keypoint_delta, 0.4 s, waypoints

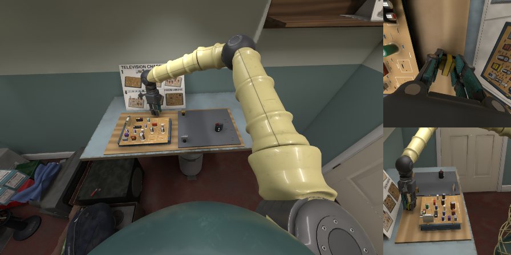R -236 587 722, 0 100 0, 23 1 97, 29. Camera 628, 0 72 70, 100 0 0

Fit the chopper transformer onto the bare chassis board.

R501467496506501528492501473
